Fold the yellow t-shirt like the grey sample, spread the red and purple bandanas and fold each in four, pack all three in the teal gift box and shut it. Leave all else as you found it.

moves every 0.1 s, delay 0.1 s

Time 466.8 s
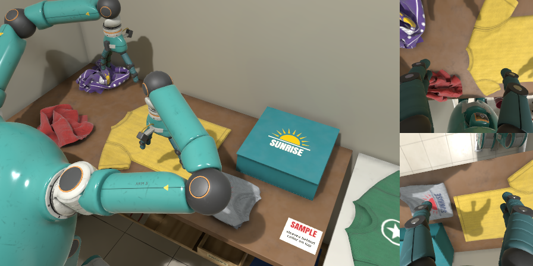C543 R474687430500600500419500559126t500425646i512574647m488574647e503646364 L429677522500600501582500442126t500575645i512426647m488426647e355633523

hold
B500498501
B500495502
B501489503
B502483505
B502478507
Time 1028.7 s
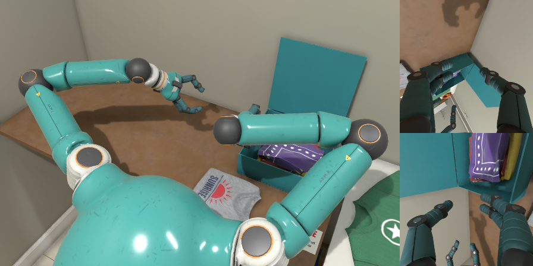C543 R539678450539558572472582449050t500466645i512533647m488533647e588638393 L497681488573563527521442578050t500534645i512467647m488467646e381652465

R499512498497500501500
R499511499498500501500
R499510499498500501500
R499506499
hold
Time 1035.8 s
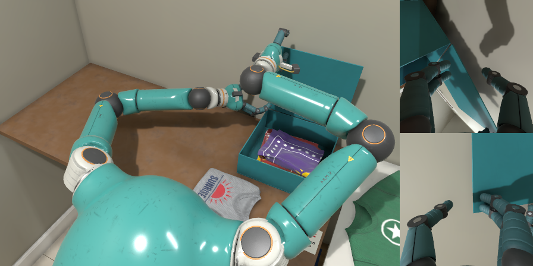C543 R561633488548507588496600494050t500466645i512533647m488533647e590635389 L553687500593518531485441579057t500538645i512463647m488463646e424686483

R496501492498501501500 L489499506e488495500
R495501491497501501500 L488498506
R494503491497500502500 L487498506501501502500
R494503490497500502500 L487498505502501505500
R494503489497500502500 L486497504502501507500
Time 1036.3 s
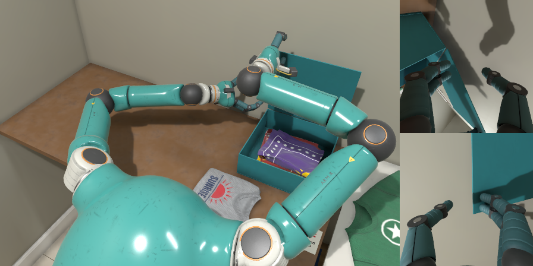C543 R558634483548512587494599490050t500466645i512533647m488533647e589634388 L546687504593520531487440579057t500538645i512463647m488463646e418682483

R494503488497500502500 L484497503502502508500
R493505487496500502500 L482496502501502508500
R493506486496500502500 L482496500501502508500e486472496
R492507486496500502500 L481497498502502509500e485471495
R492507486495500502500 L480497497502502509500
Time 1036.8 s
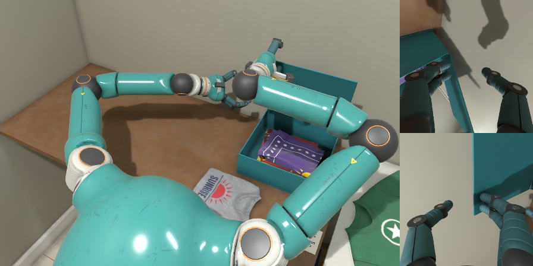C543 R555637476547520586490598483050t500466645i512533647m488533647e589632386 L537685504590533528499436577057t500538645i512463647m488463646e410669482

R492508485495500502500 L479496496502502508500
R492510485495500503500 L478497496502502509500
R492511485495500503500 L478496495502502509500
R492512485495500503500 L479496494501502509500
R492513485494500503500 L479496493501502508500
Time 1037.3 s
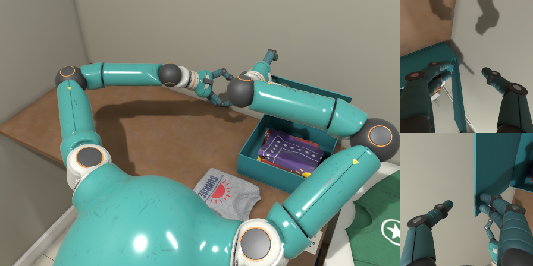C543 R550642468545530584486596474050t500466645i512533647m488533647e589631386 L525683502585546527512434575057t500538645i512463647m488463646e401658478

R492514485494500503500 L479496493502502508500
R492514486495500503500e497496499 L479497493502502509500
R492516486495501503500 L480497494502502509500
R493517486494501503500 L481497494502502509500
R493517487494500503500 L482497494502502508500
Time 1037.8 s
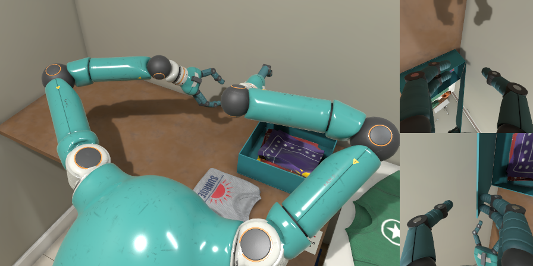C543 R545650460544540580480591465050t500466645i512533647m488533647e589630385 L513682498577558526525435572057t500538645i512463647m488463646e394653474

R493518488495500503500 L483496494502502508500
R494519489495500503500 L483497493501502509500
R494519490494500503500 L483497493501502508500
R495519491494500503500 L484498493502502508500e494492494
R495519492495500503500 L484498493502501508500
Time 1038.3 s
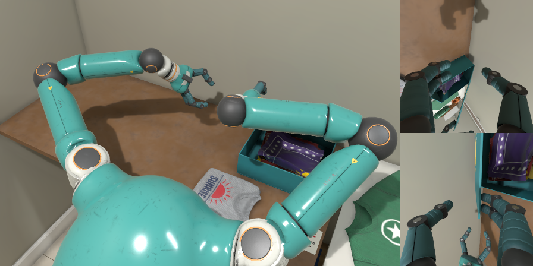C543 R542661453541551576475586456050t500466645i512533647m488533647e589631387 L503680494568569525537438569057t500538645i512463647m488463646e390650471

R496519492495500502500 L484498493502501508500
R496519493495500502500 L484498492501502508500
R496519494495500503500 L484497492501502508500
R497518494496500503500 L485498492502502508500
R498517495496500502500 L486498492502502508500
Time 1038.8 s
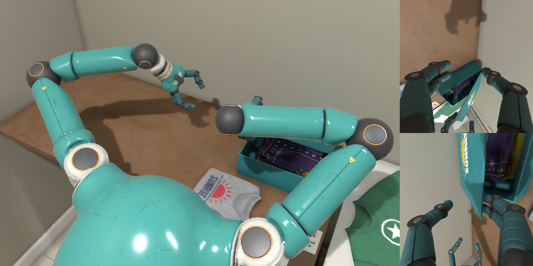C543 R539671449538560571471580448050t500466645i512533647m488533647e589634389 L494679490558577526548442565057t500538645i512463647m488463646e387648468

R498517496496500502500 L486498492501501507500
R498516497496500502500 L486498492501501507500
R498514497497500502500 L486498491502502507500
R499514498497500502500 L486498491502502507500
R499513498497500502500 L487499491501501507500
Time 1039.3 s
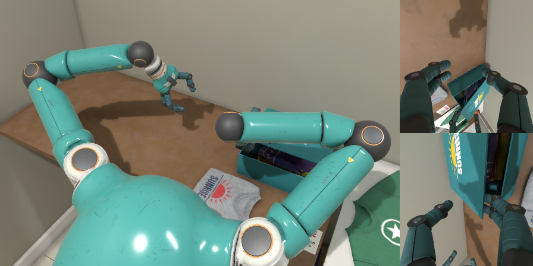C543 R538680447536565566468576443051t500466645i512533647m488533647e589637391 L486678485548584527558447562057t500538645i512463647m488463646e385646466

R499511499497500501500 L488499492501501507500
R499510499498500501500e500500500 L488499491501502507500
R500509499498500501500e502501499 L489499492501502506500
L493499495501501504500
R500501500
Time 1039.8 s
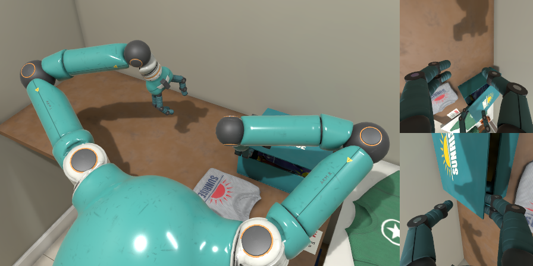C543 R538686446535569563467572439051t500466645i512533647m488533647e590639392 L480678481539588528566453559057t500538645i512463647m488463646e384645465

hold
hold
R500503499
R500506499499500501500
R499508498498499501500
R499508498
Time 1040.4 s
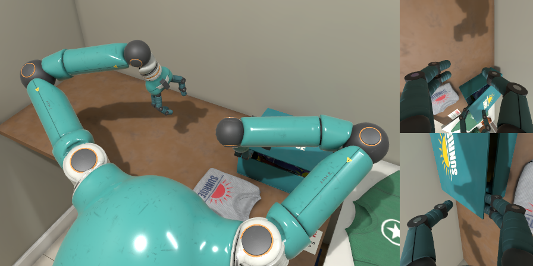C543 R538687446534570563466572439051t500466645i512533647m488533647e590640393 L479678481538588528566453559057t500538645i512463647m488463646e385645465

R499509497499500501500
R498509497
R498509497499500500500
R499508498499500500500
R499507499499500501500
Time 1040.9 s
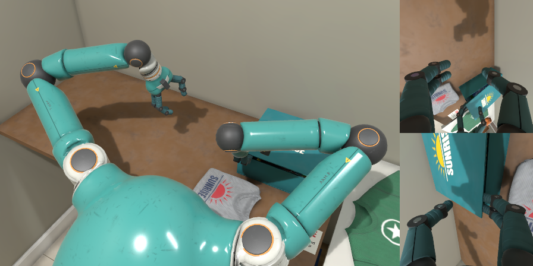C543 R537692444533571562466570437051t500466645i512533647m488533647e590643394 L479678481538588528566453559057t500538645i512463647m488463646e385645465

R499507499499500501500
R500507499
R500507500499500501500
R500506501498500501500
R500506501
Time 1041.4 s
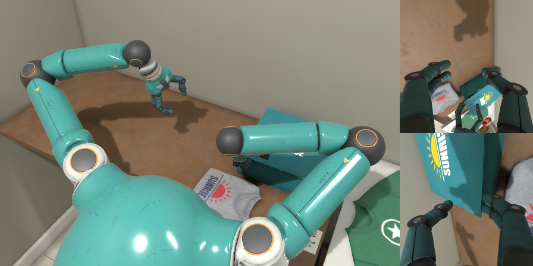C543 R537696444532573560465569436051t500466645i512533647m488533647e590645395 L479678481538588528566453559057t500538645i512463647m488463646e385645465

R500506500499500500500
R500505500
R500505500
R500505499
R499504498499500501500
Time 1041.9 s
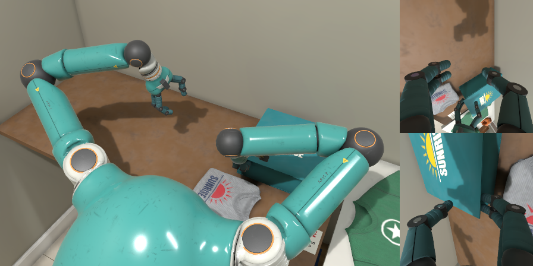C543 R537699444532574559465567435051t500466645i512533647m488533647e590647396 L479678481538588528566453559057t500538645i512463647m488463646e385645465

R498503496
R498501495499500500500
R497500494499500500500
R496499493498500501500
R496498493
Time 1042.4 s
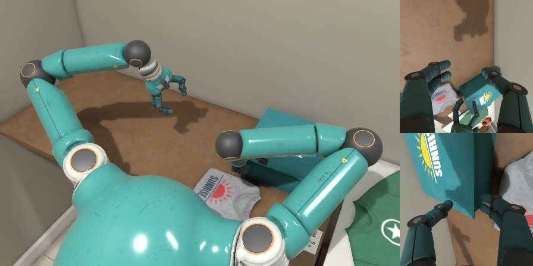C543 R536701442532575558464566434051t500466645i512533647m488533647e590647397 L479678481538588528566453559057t500538645i512463647m488463646e385645465

R498499496499500501500
R499500499
hold
R500500500
Rt500496500i500504500m500504500 Lt500504500i500496500m500496500
R500498499499500500500t500487500i500512500m500512500 L499499500t500513500i500487500m500487500
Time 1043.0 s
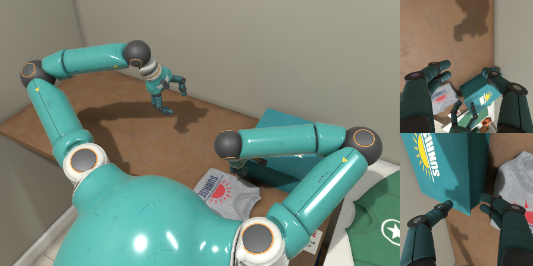C543 R535700440530577557463564433051t500466645i512533647m488533647e590646397 L479678481538588528566453559057t500538645i512463647m488463646e385645465

R499495499498500501500t500480500i500520500m500520500 L498499499t500520500i500480500m500480500
R499494499498500502500t500478500i500525500m500525500 L498498499499500501500t500525500i500475500m500476500
R499493498497500502500t500474500i500527499m500527499 L498498499t500527499i500478500m500474499
R500492498497500501500t500477500i500522499m500522499 L497498500499500501500t500517500m500482500
R500492499497500501500t500486499 L496498500499500501500i500490499
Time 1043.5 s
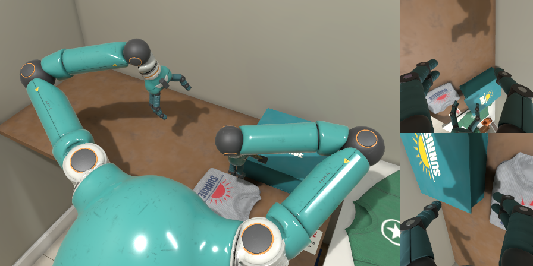C543 R534698439529579554462561430105t500439646i512561648m488561648e590645395 L479677480537589527566454559114t500567646i512436647m488436647e384645465

R500491499497500502500 L496498499499500501500t500502500m500498500
R500490498496500502500 L497498499499500501500
R501490498496500502500 L496498499499500501500
R501489498496500502500 L496498499499500502500
R502487497495500502500 L496498499499500502500
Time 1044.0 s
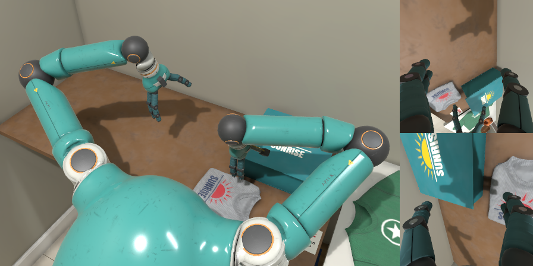C543 R534693438526584548460555427126t500425645i512574647m488574646e591642392 L476676480536590525567457560126t500575646i512426646m488426647e384645464

R505485496495499503500e506492486 L496498498499500501500
R509483494495499504500 L495497499499499501500
R513482491494499504500 L495497499499500502500
R517481490494499504500 L496497499498500502500
R519481489494499504500 L495497499
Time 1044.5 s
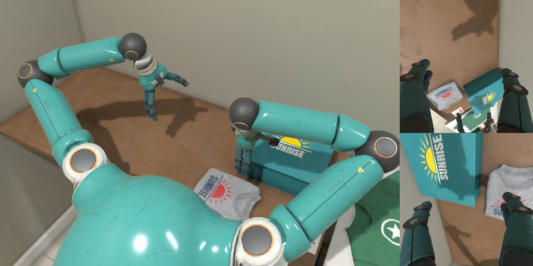C543 R538685435520589540458545421126t500425645i512574647m488574646e595639384 L474674479533592523568460561126t500575645i512426646m488426647e383644464

R520482488494499504500 L495497498499500501500
R521484488494499504500 L495497498499500502500
R522487489494499503500 L496497499498500502500
R521489489495498503500 L496497499498500502500
R521490489496498503500 L495497499
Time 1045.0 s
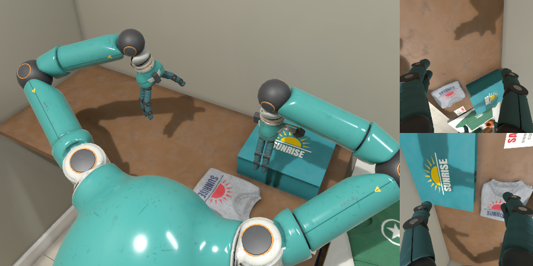C543 R549675429513594530457533416126t500425645i512574647m488574646e601640371 L471673478530593520569464562126t500575645i512426646m488426647e383644464

R521491489496499502500 L495497499499500501500
R522491489496499502500e505501479 L496498499499500502500
R522492489496499502500e505501478 L496498499499500502500
R522493488497499502500 L496498499499500501500
R521494489497499502500 L496498499499500501500
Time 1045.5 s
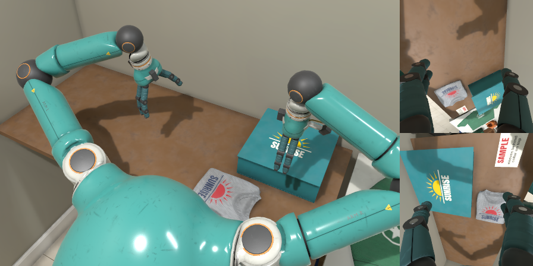C543 R561670422507597523458524412126t500425645i512574647m488574646e605642359 L469672478527594519570467563126t500575645i512426646m488426647e383644463

R521495489497499502500 L497498499499500501500
R521496490497499502500 L497498499499500501500
R520497490498499502500 L497498499499500501500
R519497490498499501500 L497498499499500501500
R518498490498499501500 L498498500
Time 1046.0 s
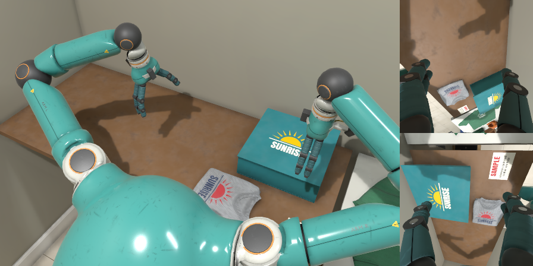C543 R572668416502598518459518410126t500425645i512574647m488574646e607644350 L467670477526595517571470564126t500575645i512426646m488426647e382643463

R516498492498499501500 L498499500500500501500
R510499495
R503500499499500500500
hold
R499500500
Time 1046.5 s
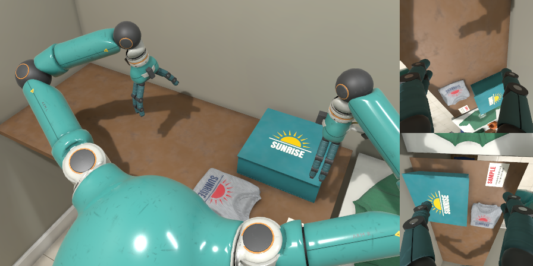C543 R579667413501599516460515409126t500425645i512574647m488574646e607646345 L466670477525596516571471564126t500575645i512426646m488426647e383643463

hold
hold
hold
hold
hold
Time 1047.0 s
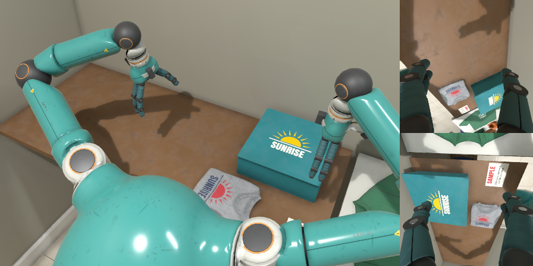C543 R579667412501599515460514409126t500425645i512574647m488574646e607645345 L466670477525596516571471564126t500575645i512426646m488426647e383643463

hold
hold
hold
hold
hold
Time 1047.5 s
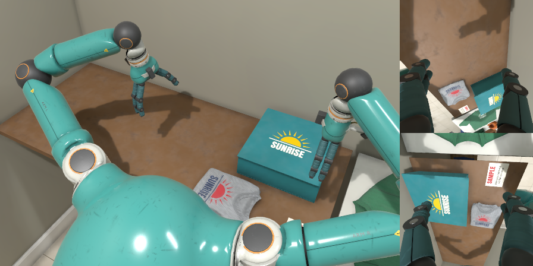C543 R579667413501599515460514409126t500425645i512574647m488574646e607645345 L466670477525596516571471564126t500575645i512426646m488426647e383643463

done
